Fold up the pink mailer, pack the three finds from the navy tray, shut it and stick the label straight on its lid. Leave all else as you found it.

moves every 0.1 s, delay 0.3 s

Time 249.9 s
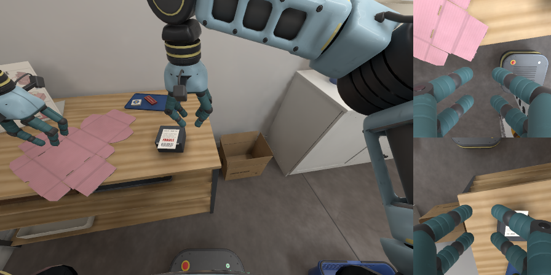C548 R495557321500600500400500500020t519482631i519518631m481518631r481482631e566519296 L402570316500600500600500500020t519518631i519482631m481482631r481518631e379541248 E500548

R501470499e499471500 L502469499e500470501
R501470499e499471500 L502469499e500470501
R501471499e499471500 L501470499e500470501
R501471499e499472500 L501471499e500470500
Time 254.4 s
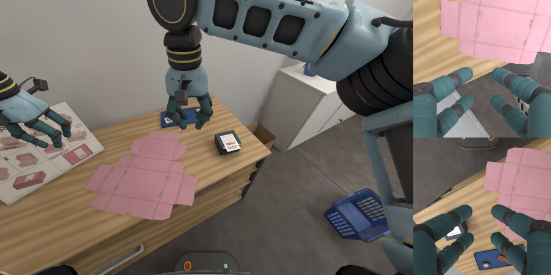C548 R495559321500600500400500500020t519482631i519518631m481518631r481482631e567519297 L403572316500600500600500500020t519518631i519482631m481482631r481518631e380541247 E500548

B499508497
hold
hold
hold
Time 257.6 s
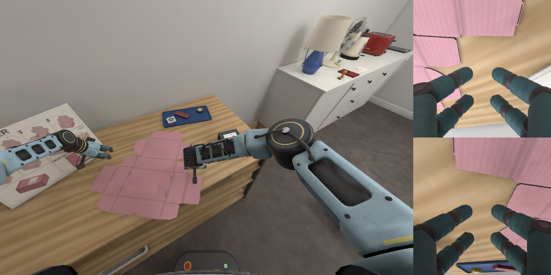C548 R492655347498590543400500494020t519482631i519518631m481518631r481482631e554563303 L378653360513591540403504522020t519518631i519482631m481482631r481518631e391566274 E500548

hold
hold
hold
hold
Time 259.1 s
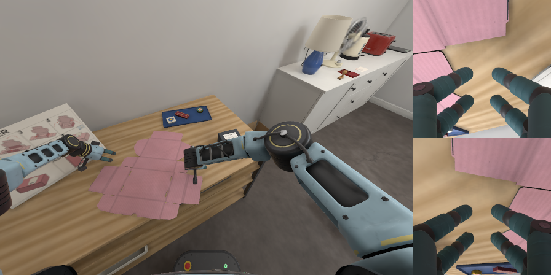C548 R492659348498590543400500494020t519482631i519518631m481518631r481482631e553566302 L378659361512590541404500529020t519518631i519482631m481482631r481518631e394570276 E500548

R501511493 L501510493
R501505489500500500500 L500504487
R501505490498499500500 L499503480499496500500
R501505495498497500500 L498503473498492500500
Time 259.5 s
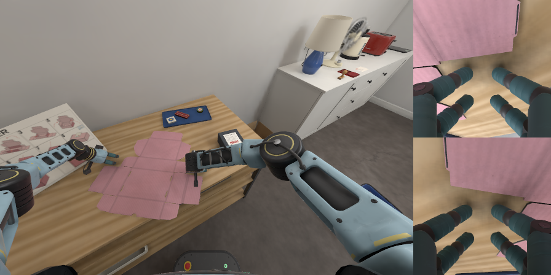C548 R492665348498590543400500494019t518482631i519518631m481518631r481482631e552572300 L378665361512590541404500528020t518518631i519482631m481482631r481518631e397575278 E500548

R501505500497495500500 L498503466498488500500i500498501e476476477
R501505502497493500500i500502501 L499503459497485500500
R501505504497492500500 L501503452497483500500t501500501i500497501
R501505506498491500500 L502503447497482500500e478476468
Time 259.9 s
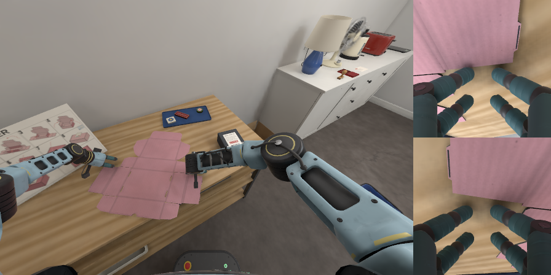C548 R492665347496591542400500492018t518482631i519517630m481518631r481482631e553572301 L377665355509591541402500521018t518518631i519484630m481482631r481518631e391571273 E500548

R500505507498490499500i500503501 L504504444497481499500i500496502e479483461
R499504508499489499500t500499501 L505504443497481499500
R497504507499489499500t500498502 L506504443497481499500i500496502
R496504507499489500500i500503502 L507504444497481499500
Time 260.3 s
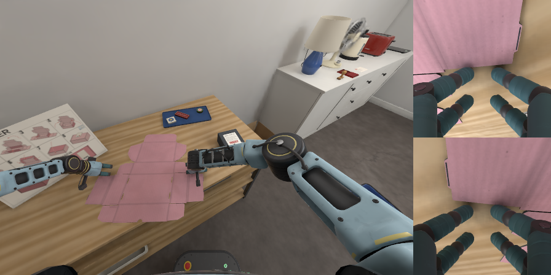C548 R492666348493592538402500483017t519483630i519517630m481518631r481482631e553572302 L376666340500592540400499502018t518517631i519483630m481482631r481518631e383562263 E500548

R494504505498490500500t500497502 L508504446497481499500t501501500
R494505504498491500500i500503502 L508504449497482499500
R493505504498493500500t500497502 L507504455497484499500t501502500
R494504503499494500500i500504502 L506503462497486499500
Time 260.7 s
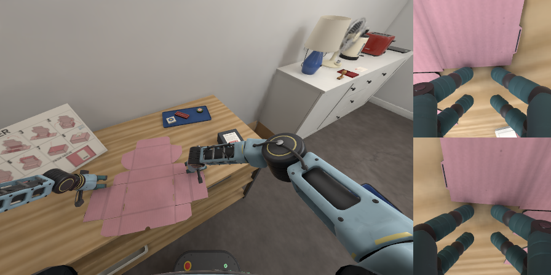C548 R490665350490593534404500471017t519483631i519517631m481518631r481482631e553573301 L377665323493593537402500481019t519517631i519482631m481482631r481518631e379559250 E500548

R496501504t500497501 L502500476498490499500i500497501
R498496505i500504501 L499495489
R499485505 L497483498
R501475503 L499473501t499500500
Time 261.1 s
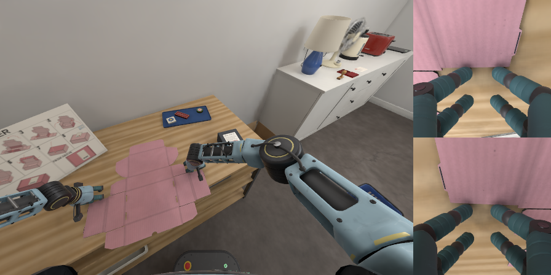C548 R489665351488594531407501464020t519482632i519517632m481518631r481482631e551573301 L379665310488594533406500465021t519519631i519481632m481482631r481518631e378557242 E500548

R502475500t500501499i500500499 L501474499t499499500i500502499
Rt500502499i500498499
R501493498
Li500502499
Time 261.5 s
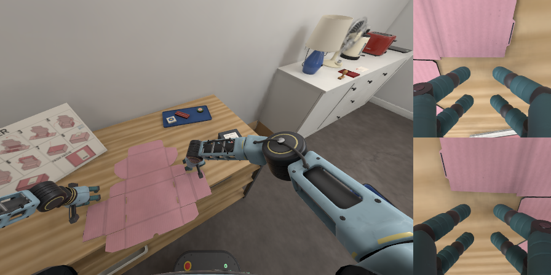C548 R489660351488594532407500464024t519480632i519521632m481518631r481482631e555570301 L379659309488594532407500463023t519519631i519479632m481482631r481518631e378555235 E500548

Li500501500
hold
hold
hold
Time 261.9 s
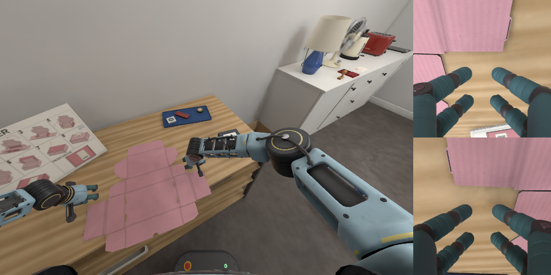C548 R489658351488594532407500464021t519482631i519519631m481518631r481482631e555569302 L379658309488594532407500463020t519518631i519481631m481482631r481518631e378555235 E500548

R502499499
hold
hold
L501499499 B500500503
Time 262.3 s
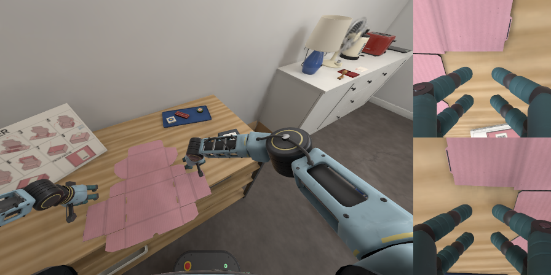C548 R489658351488594532407500464021t519482631i519519631m481518631r481482631e555569302 L379658309488594532407500463020t519518631i519482631m481482631r481518631e378555235 E500548

B501500514
R501499498 B502501529
B502501544
B503502556
B503502566
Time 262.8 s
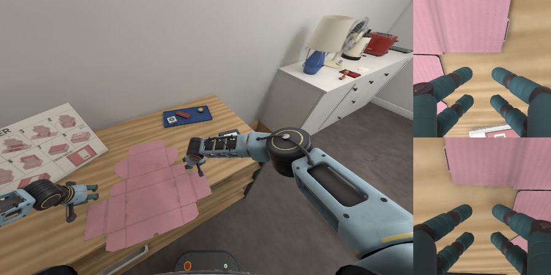C548 R489658351487594532407500464021t519482631i519519631m481518631r481482631e553569303 L379658309487594532407500463020t519518631i519482631m481482631r481518631e377555233 E500548

B504502572
B504502575
B504502574
B504502570
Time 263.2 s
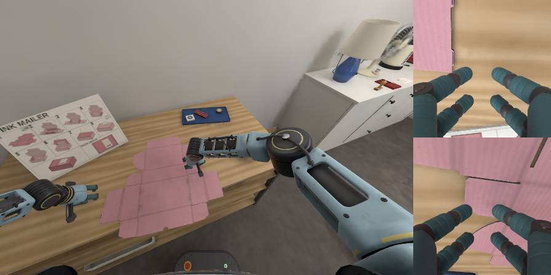C548 R489658351488594532407500464021t519482631i519519631m481518631r481482631e553569303 L379658309488594532407500463020t519518631i519482631m481482631r481518631e377555231 E500548

B503502563
B503502552
B502501539
B501500523
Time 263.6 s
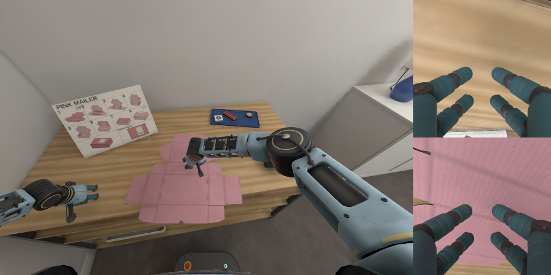C548 R489658351488594532407500464021t519482631i519519631m481518631r481482631e553569303 L379658309488594532407500463020t519518631i519482631m481482631r481518631e378555232 E500548

B500500509
hold
hold
hold
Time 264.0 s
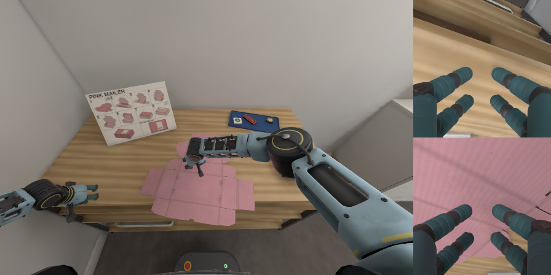C548 R489658351488594532407500464021t519482631i519519631m481518631r481482631e556569302 L379658309488594532407500463020t519518631i519482631m481482631r481518631e378555234 E500548

hold
hold
hold
hold
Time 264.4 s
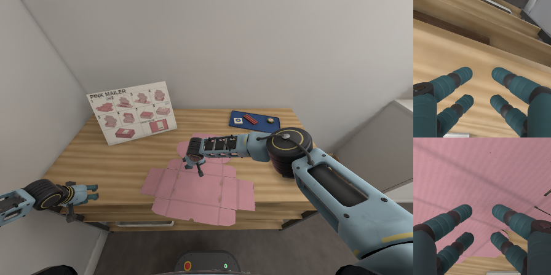C548 R489658351488594532407500464021t519482631i519519631m481518631r481482631e555569302 L379658309488594532407500463020t519518631i519482631m481482631r481518631e378555235 E500548

hold
Le499498504
hold
Re498500500 Le500494507
hold
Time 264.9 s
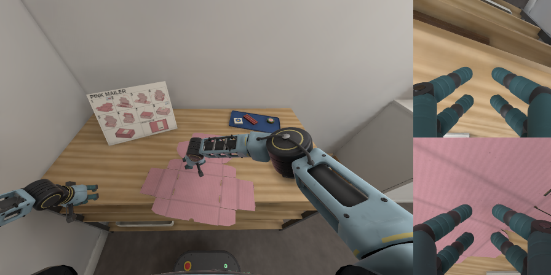C548 R489658351488594532407500464021t519482631i519519631m481518631r481482631e555569302 L379658309488594532407500463020t519518631i519482631m481482631r481518631e378555235 E500548

Re500501500 Le500494507
hold
Re498501500 L501499499e500495507
Le500496506
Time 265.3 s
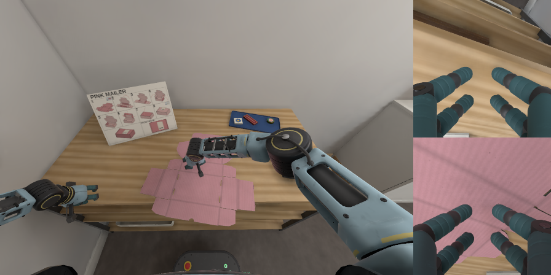C548 R489658351487594532407500464021t519482631i519519631m481518631r481482631e555569302 L379658309488594532407500463020t519518631i519482631m481482631r481518631e378553236 E500548

hold
Re498500500 Le500496507
hold
Re500501500 L501499499e501493509
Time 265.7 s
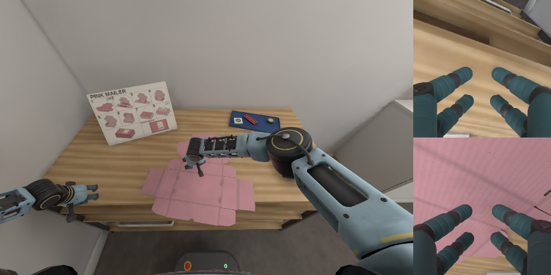C548 R489659351488594532407500464021t519482631i519519631m481518631r481482631e555569302 L379658309488594532407500463020t519518631i519482631m481482631r481518631e378552238 E500548

Le501493511
Le501492511
Le502490514
Le502490515
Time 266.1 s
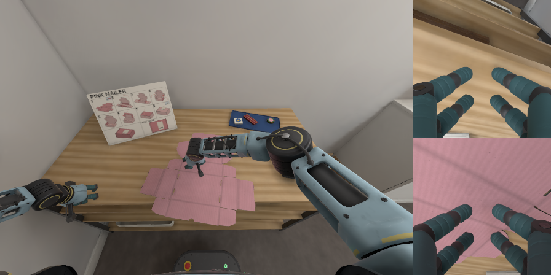C548 R489658351488594532407500464021t519482631i519519631m481518631r481482631e555568302 L379658309487594532407500463020t519518631i519482631m481482631r481518631e378549240 E500548

Le504486521
L502499499e506483526
L503500499e508482529
L503500500500501500500e510480531
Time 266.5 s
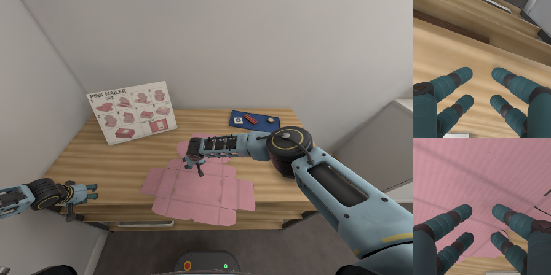C548 R489658351488594532407500464021t519482631i519519631m481518631r481482631e555568302 L378658309487594532407500463020t519518631i519482631m481482631r481518631e379545245 E500548

R502499498499501500500 L505500499500501499500t500503500i500497500m500496500r500504500e511482530
R513496483492511500500 L521500491501502489500t500508500i500492500m500492500r500508500e510483523
R528492465481525499500 L542500482501503477500
R538494452474537498500 L560501473503503467500
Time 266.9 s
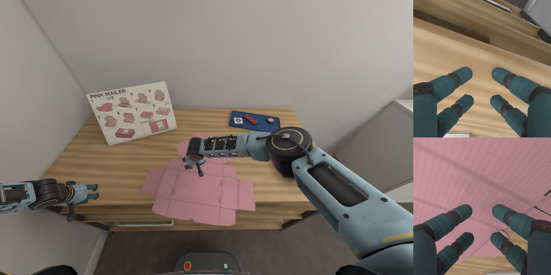C548 R489658351488594532407500464021t519482631i519519631m481518631r481482631e555568302 L379658309487594532407500463021t519518631i519481631m481482631r481518631e381539254 E500548

R541501448471542496500 L568503470504502462500
R531515459477534496500 L572506469506501460500
R518528474 L572509469508500459500
R508532488 L573512470510499459500
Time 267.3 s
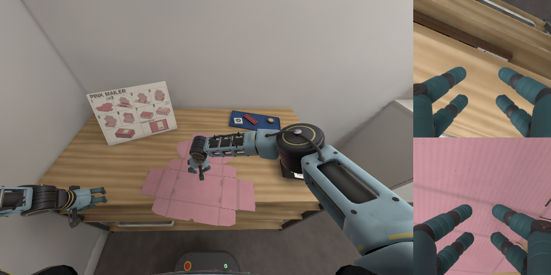C548 R499657339496599512400496497021t519482631i519519631m481518631r481482631e562567303 L395659303516593534410528466035t519526631i519474631m481475631r481525631e382537255 E500548

R503529495 L572513470511498460500
R502519498 L571514470512498461500
L570515470514497462500
L572518472515497462500
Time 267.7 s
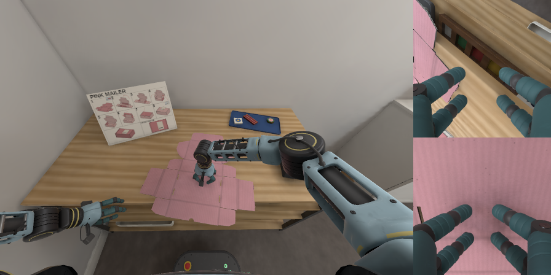C548 R503666332500600500401500514021t519481631i519518631m481518631r481482631e563573301 L422663293557569544436571471036t519526631i519474631m481474631r481526631e378551245 E500548

Ri500499500 L576520477517497462500
L579519484518498463500
L578517492519497466500
Rt499501500 L571511505515498475500
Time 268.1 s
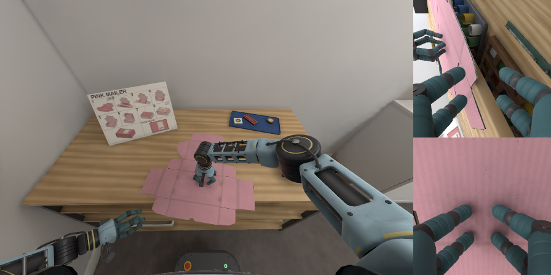C548 R503666334500600500401500514021t519482631i519519631m481518631r481482631e562574302 L445668286577531555473595484036t519526631i519474631m481474631r481526631e385579224 E500548

L560505517
L541501519
Ri500498500 L521500513501500499500
L508500506
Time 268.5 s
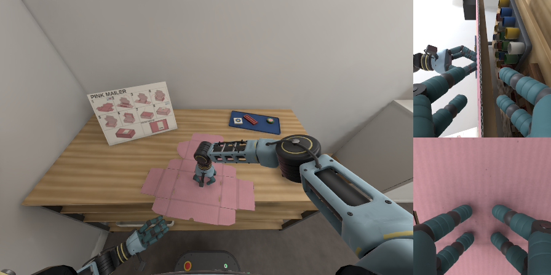C548 R503666333500600500401500514020t518482631i519519631m481518631r481482631e562574302 L467670288580500560500600500036t519526631i519474631m481474631r481526631e403603221 E500548

Rt500500501
Rr500499500
Rr500499501
Ri500498501
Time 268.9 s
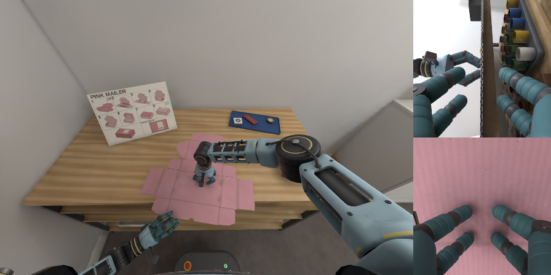C548 R503666333500600500401500514020t518482631i519519631m481518631r481482631e562574302 L470670290580500559500600500036t519526631i519474631m481474631r481526631e406605222 E500548

R502508498500500500500
L500501501
hold
Ri500498500m500501500 L500501501
hold
Ri500497500
hold
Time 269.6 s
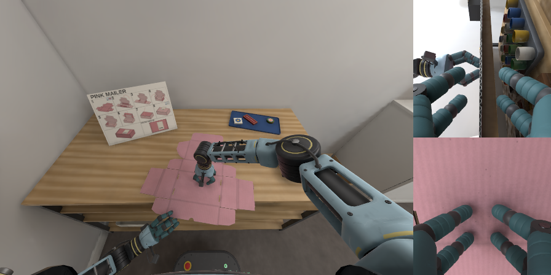C548 R503666333500600500401500515020t518482631i519518631m481518631r481482631e562574302 L470671290580500559500600500036t519526631i519474631m481474631r481526631e406606222 E500548

hold
L508500505t500495500i500506500m500505500r500495500
L515499510
L521499515t500495500r500495500
L522499515t500495500i500506500m500505500r500495500
L516499511t500495500i500506500m500505500r500495500
Rr500498501 Lt500495500i500506500m500505500r500495500
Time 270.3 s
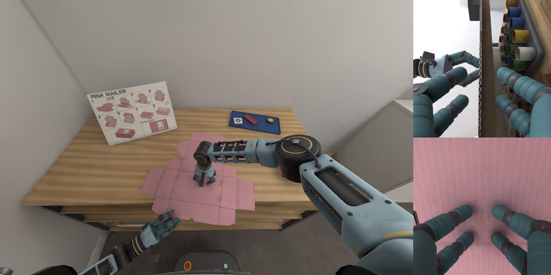C548 R503666333500600500401500515020t518482631i519518631m481518631r481482631e562574302 L473671292580500559500600500028t519522631i519478631m481478631r481522631e408607224 E500548

L504500502t500495500i500506500m500505500r500495500
Lt500495500i500506500m500505500r500495500
Lt500495500i500506500m500505500r500495500
Lt500495500i500506500m500505500r500495500
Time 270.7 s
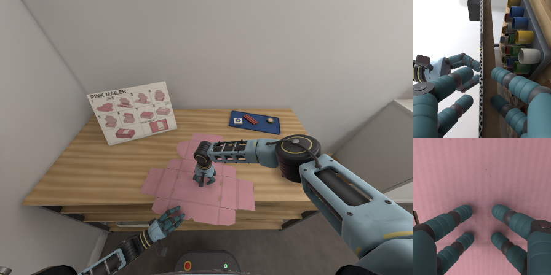C548 R503666333500600500401500515020t518482631i519518631m481518631r481482631e562574302 L477670295580500560500600500016t519516631i519484631m481483631r481517631e409608225 E500548

Lt500495500i500506500m500505500r500495500
Ri500496499 L501499500498500501500t500495500i500501500m500505500r500495500
L500496501492500502500t500495500m500505500r500495500
L501493501484500503500t500498500i500500499m500505500r500495500
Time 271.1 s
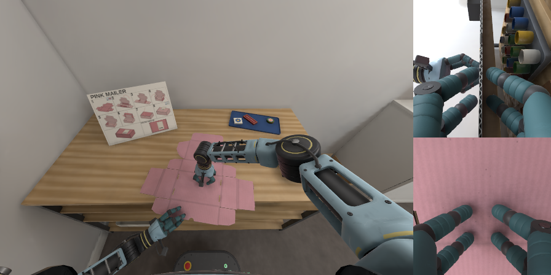C548 R503666333500600500401500515020t518482631i519518631m481518631r481482631e562574302 L477670295580500559500600500004t519510631i519490632m481488631r481511631e409608225 E500548

Rm500499500 L501488503475500503500t500494497i500512495m500509496r500492496
Ri500501500 L502484504469500504500t500484490i500527485m500524485r500477486
Rt501499501i500502501 L502482507463500505500t500474482i500537473m500536472r500466473
Ri500503501r500497501 L503480509461500505500t500472480i500537471m500537470r500464470
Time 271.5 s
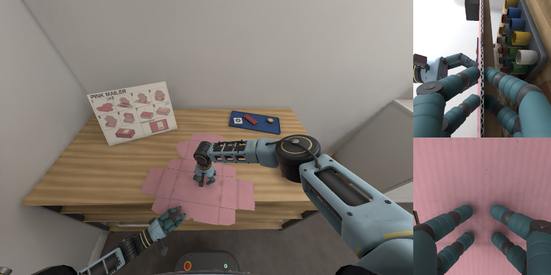C548 R503666333500600500401500514016t518483631i519515631m481519631r481483631e561574302 L477669295580508559498599490001t519508632i519491631m481491632r481507632e404604224 E500548

L503482510462500505500t500472481i500535472m500536471r500465471
L503484510466500505500t500473483i500535473
Ri500503501m500498501r500497501 L504487511469499504500r500465472
Ri500504501r500497501 L504489511472499504500
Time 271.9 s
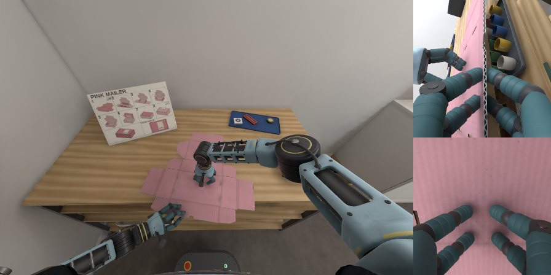C548 R503666333501600500401501514017t519483631i519516631m481519631r481483631e562574302 L478664297579537548492585448000t519507630i519495630m481493630r481506630e392593233 E500548

L504490511474499503500
Ri500504501 L503492511475500503500
L503492512475500503500
L504493514472501504500
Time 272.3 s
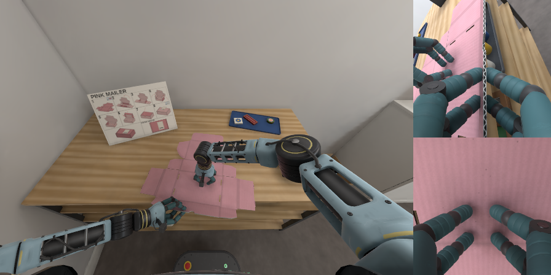C548 R503666333500600500401500514019t519482631i519517631m481517631r481482631e562574302 L479661300577554534489563423000t518507630i519495630m481493630r481506630e387582252 E500548

L503494517469501505500e533445579
Ri500503500m500501500r500499500 L502494520466501506500e542445574
L501495523463501507500e546458561
Rm500502500 L501498523461501508500e547472549
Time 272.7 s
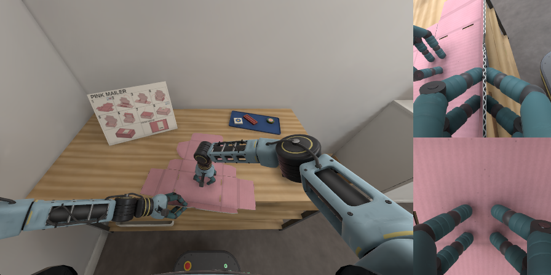C548 R504666333501600500401500514020t519482631i519518631m481516631r481481631e562574302 L480659302575563519487542410000t518507630i519495630m481494630r481506630e391567274 E500548

Ri500503501 L501500523461501508500t500472482m500535473e546488539
Rt500499500 L501503522463501507500e544501531
Ri500502501 L501504520466500506500
Rm500501501
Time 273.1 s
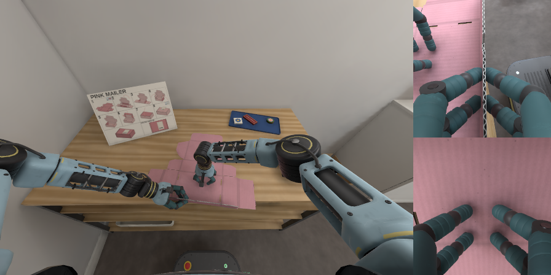C548 R503666333500600500401500514020t519482631i519519631m481517631r481482631e561574302 L480658307571570491485502401000t519507630i519495630m481494630r481506630e405556292 E500548

L499502505496500501500
Ri500500501m500499500r500500501 L497500496515500498500
Rt500503499i500494498m500494498r500506498 L496499489527501497500
Rt500507498i500489497m500489497r500511497 L496500489528500497500
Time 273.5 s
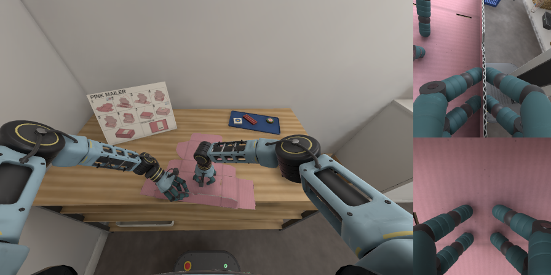C548 R503667333500600500401500514020t519482631i519519631m481517631r481482631e561574302 L480658311567567467486468406000t519507630i519495630m481494630r481506630e414559297 E500548

Rt500508498i500487496m500488496r500513496 L497504492522500498500
Rt500507498 L497505497
Ri500495498m500496498 L498505500506501499500
Rt500495503i500510504m500511504r500490504
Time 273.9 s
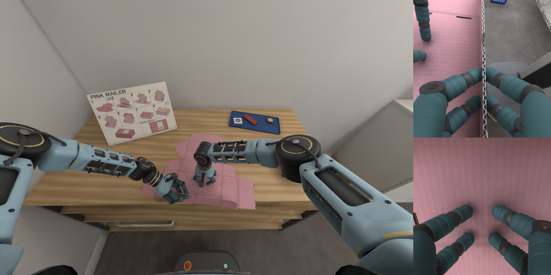C548 R503667333500600500401500514010t519485629i519512629m481509628r481489628e561574302 L479658308569571486486494401000t519507630i519495630m481494630r481506630e404557292 E500548

Rt500493504i500511504 L498505502
Rt500492504r500490503
Rt500493503i500507502m500509502r500491502 L498505502501500501500
Ri500507502m500509502r500491502 Lt500473482r500464471
